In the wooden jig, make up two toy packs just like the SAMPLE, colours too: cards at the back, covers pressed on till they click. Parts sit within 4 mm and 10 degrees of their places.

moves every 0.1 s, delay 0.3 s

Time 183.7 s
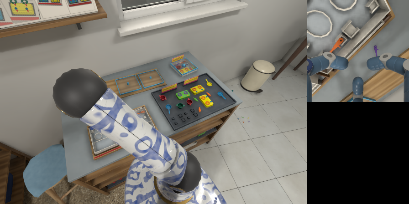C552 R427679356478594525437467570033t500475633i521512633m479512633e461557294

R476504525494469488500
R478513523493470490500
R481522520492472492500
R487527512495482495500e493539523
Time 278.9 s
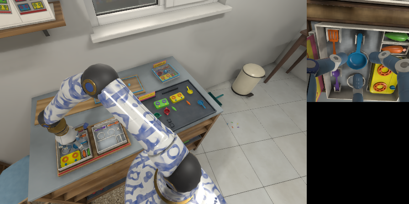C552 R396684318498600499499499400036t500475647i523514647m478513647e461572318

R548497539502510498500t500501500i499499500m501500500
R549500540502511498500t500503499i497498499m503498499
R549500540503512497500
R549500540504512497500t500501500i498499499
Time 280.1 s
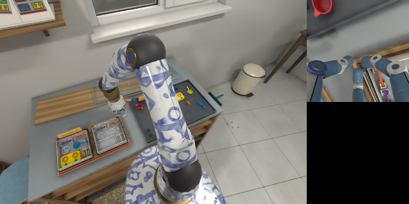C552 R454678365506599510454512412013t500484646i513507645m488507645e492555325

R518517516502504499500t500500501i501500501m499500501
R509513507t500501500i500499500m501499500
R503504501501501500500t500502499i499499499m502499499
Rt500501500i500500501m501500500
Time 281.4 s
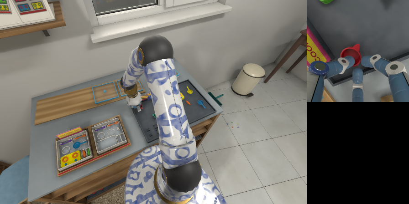C552 R472689378509599513444516419014t500485647i513507647m487507646e497561333

Rt500503500i497499500m502499500
Rt500505500i496498500m504498500
Rt500505500i496497500
Rt500505500i495497500m504498500
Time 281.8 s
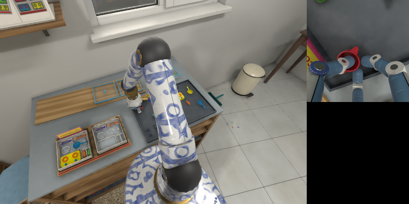C552 R472691378509599513444516419014t500485647i513507647m487507646e496562334

Rt500505500i495497500m504498500
Rt500505500i495497500m504498500
Rt500502499i498498499m501499499
Rt500504497i494496495m505496496
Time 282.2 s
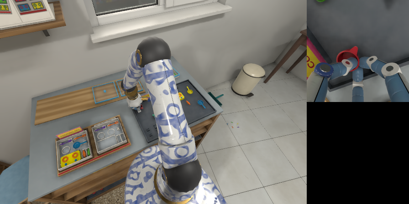C552 R472691378509599513444516419003t500491647i508505647m491505647e496562334

Rt500505497
Rt500505497m505497497
Ri495496497
hold
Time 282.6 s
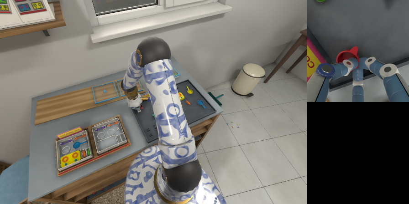C552 R472691378509599513444516419000t500492647i506504647m493504646e496562334

hold
R500489500
R499476499500502500500
R494466495499509501500
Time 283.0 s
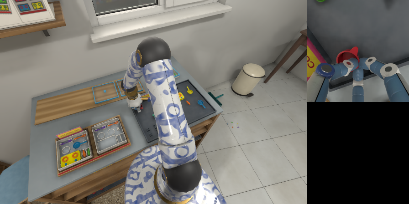C552 R472691378509599513444516419000t500493646i507504646m493504646e496562334

R486465489499516502500
R470475480499521502500
R456488471498525503500
R450496467498529503500
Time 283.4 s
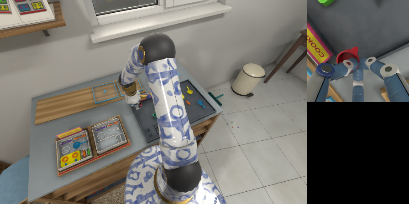C552 R470681377509599512436515424000t500493646i507504646m493504646e499557330

R450499465498532503500
R450500465497533503500
R450500466497534502500
R450500466497535501500
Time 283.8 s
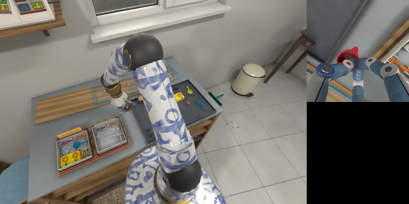C552 R452676364509599507412511455000t500493646i507504646m493504646e490554323

R450500465498536501500
R450500466498536501500
R451500466497536500500
R451500466497535499500
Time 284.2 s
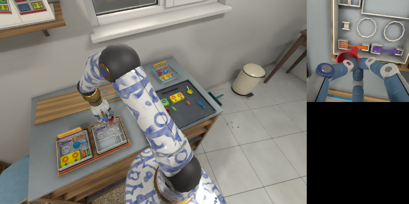C552 R430676349509600500401509504000t500493646i507504646m493504646e477557317

R451500466498534499500
R451500466498532499500i495495497m503497498
R452500467498529498500
R455501470498525498500
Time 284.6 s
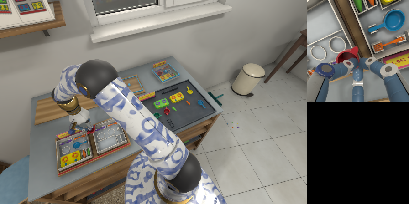C552 R409676335509599493417511554000t500493646i507504646m493504646e463563311

R460504473498521499500
R471510480499516499500
R482515488499511499500
R491512495499506500500
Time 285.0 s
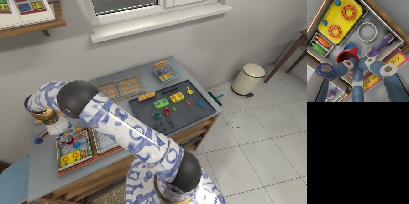C552 R389676321508599488446515583000t500492646i507504647m493504646e451573303

R498504499500502501500
hold
hold
R500500500
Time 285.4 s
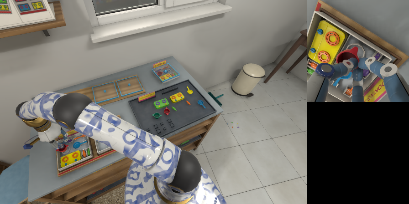C552 R382681316508599485458516589000t500492646i507504647m493504646e445581301

R500500500
R499504501
R498510503499501500500
R498513504
R499513502
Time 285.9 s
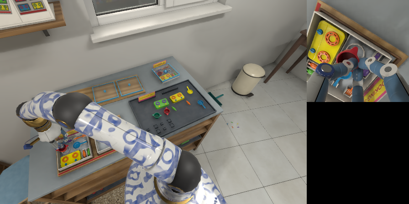C552 R382681316507599486458516589000t500492646i507504647m493504646e445581301

R500509500
R500506500
R500504500t500502499i498498499m502498499
Rt500501500i499500500m501500500
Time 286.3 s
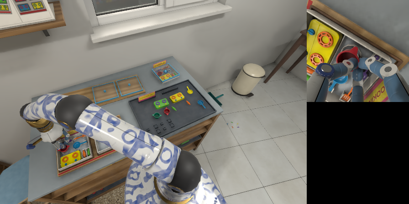C552 R381686317507599485459517590000t500492646i507504647m493504646e444585302

Rt500499500i501500500m499501500
Rt500499500i502501500m498501500
Rt500498500i502501500
Rt500497500i503501500m497501500
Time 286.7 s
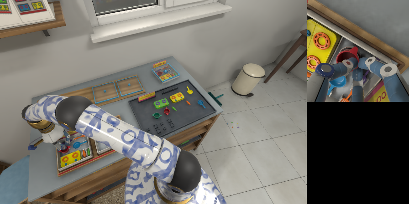C552 R381688317507599485459517590001t500492647i507504647m492504646e444586302

Rt500496500i504502500m497501500
Rm498501500
hold
Ri502501500
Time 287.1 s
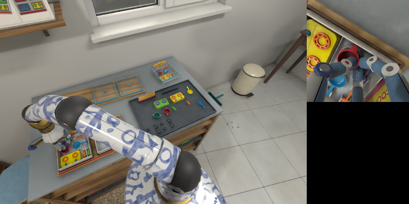C552 R381688317507599485459516590005t500489647i509505647m490506646e444586302

hold
Rm499501501
Ri502501501
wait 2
R500487500t500495499i507503500m494504500
R501473501t500491499i512506500m489507500
R503463507502496501500t500492500i508505500m492505500
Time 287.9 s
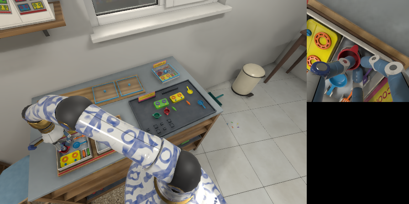C552 R381688317507599485459516590011t500486647i512507646m489506646e444586302

R506461516504492502500i503502500m496502500
R511472533505490503500
R516486549505488503500
R519496556506486503500
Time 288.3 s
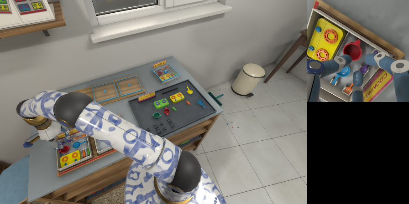C552 R381678318506599486457515589029t500479646i521511647m481511646e446580302

R519499557508485504500
R519499556508485504500
R519500557509484503500
R519500557509483502500
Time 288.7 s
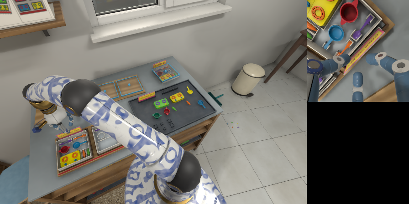C552 R387670337503600495441506580030t500477647i521512646m480512646e452574307

R519500556510483502500
R519500557510483502500
R518499557510484501500
R518499557510485501500
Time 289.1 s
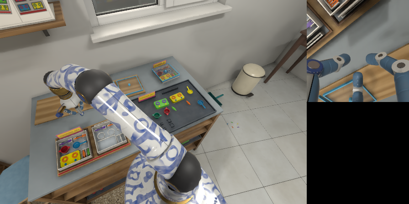C552 R394670359499600505425495566030t500477647i520512646m480511646e458574316

R519500557510485501500
R519500557510485500500
R519501555509487499500
R517507550508489499500
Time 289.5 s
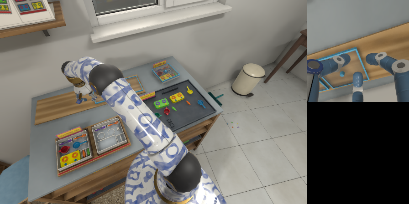C552 R403670386493598519410486542030t500477647i520512646m480511646e464577325

R514514542507491500500
R508522526506493500500
R503525511505495500500
R500517502
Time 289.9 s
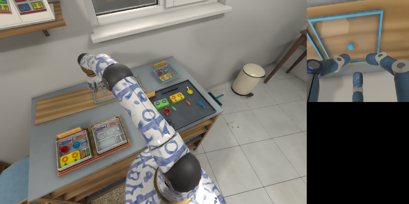C552 R410670408490596528404483523030t500477647i520512646m480511646e469585335

hold
R499500499
hold
hold
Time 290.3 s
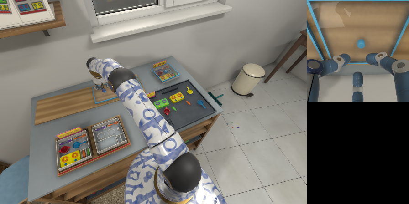C552 R413680417487593533402482512030t500477647i520512646m480511646e470592338

hold
R499507499
R497514498
R497518498
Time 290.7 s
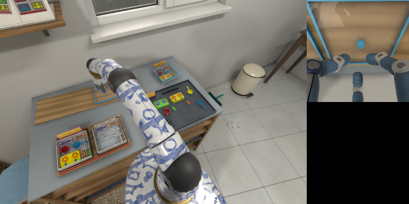C552 R413680417487593534402482512030t500477647i520512646m480511646e470591338

R499518499
R500517500
R500515500
R500508500
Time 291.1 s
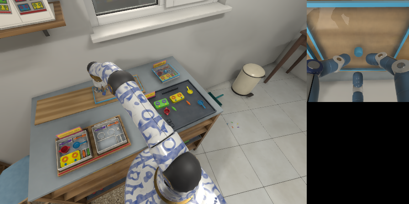C552 R412686416487593534402482512030t500477647i520512646m480511646e469595338

R500505500499500500500
R500505500t500504500i496497500m505497500
Rt500510500i491494500m509495500
Rt500502500i498498499m502499499
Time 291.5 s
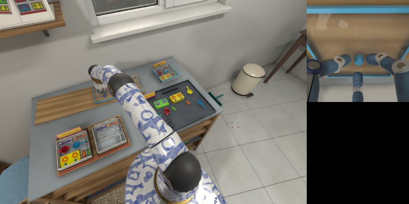C552 R411690417487593534402482511029t500479646i520512646m480511646e468598339

R500504500t500504498i493495496m508495495
Rt500507496i488492493m512493493
Rt500509496i486491493m513492493
hold
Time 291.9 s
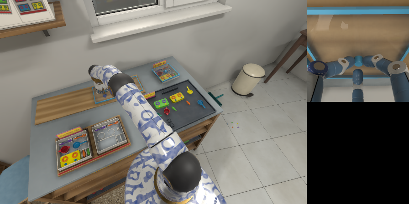C552 R411690417487593533402482512016t500485645i514509646m486508646e468598339

Ri488491493m506497497
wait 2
R500490500
R500476500
R501460499
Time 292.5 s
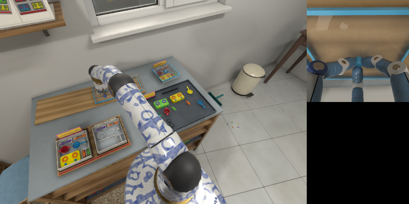C552 R412691417487593533402482512008t500487644i513509645m493503642e468598339

R500452494500499500500t500504498i494493496m501501500
R496455477t500505498i494492496
R492465459500499500500t500507497i492491495m503500499
R490480446500499500500t500508496i490490494m505499498
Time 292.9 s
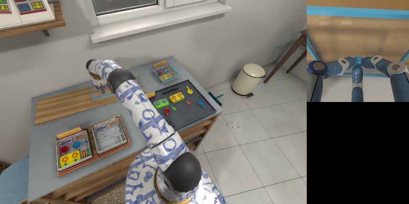C552 R412679416487593533402482512008t500486644i512509645m493503642e469592338

R490493439t500509495i490490493m505498497
R489499436499499499500
R489500436t500509496i490489493
R489501436499499499500
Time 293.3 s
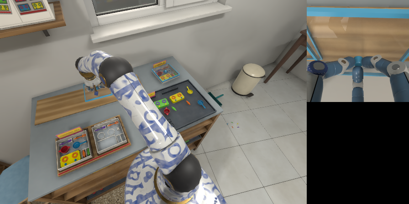C552 R409666398486593534402481510008t500486645i513508645m494503642e470573328

R489501436
R489500436499499500500
R490500436499499500500
R490500437
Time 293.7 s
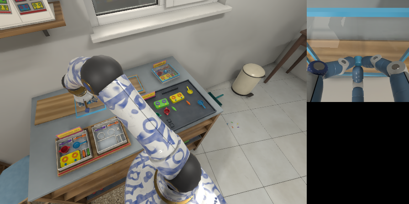C552 R405666374486593534402482509008t500486645i513508645m494503642e467561312

R490501437499499499500t500507496i492491494m501499499
R490501437t500509495i491490493m503498498
R490501438500499499500t501507496i492490494m501499499
R490506443t500506497i495492496m498500501
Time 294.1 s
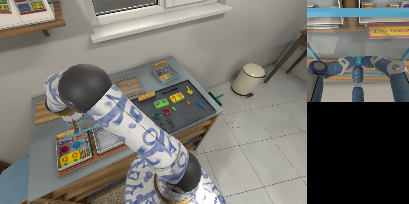C552 R400666344485593533402481508008t500486645i513507645m494503642e464555296

R492513452
R495522470499499500500
R498526486
R500518496t501507497i494492496m501500500
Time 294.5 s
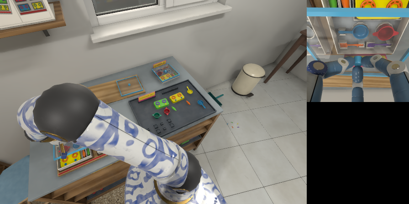C552 R396668318485593533402482507008t500486645i513507645m494503642e461553281

Rt501508496i492491494m503499498
Rt501507497i494491496m501500500
Ri494492496m499500500
Rt501507497m498501501
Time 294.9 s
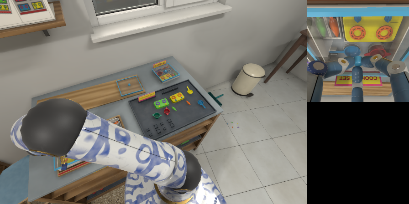C552 R395677312485593533402482506009t500486645i513507645m493503642e457557276

Rt501507497
Ri493492495m502500499
Rt500503498i496496497m499502501
hold
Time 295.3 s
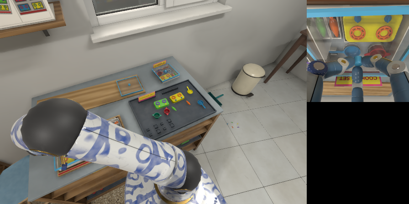C552 R395676312485593532402482506009t500486645i514507645m493503642e457557277

hold
Rt500505499i495495498m500500501
hold
R498502499504501499500e494506485
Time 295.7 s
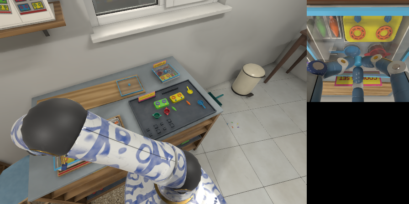C552 R395676312485593532402482506010t500485645i513508645m492505643e457557277

R496507498511502496500t500506497
R495508497513501496500i494494496m501499499
R497506498t500507496i493493495m503498498
R501504502t500506497i494493496m501499499
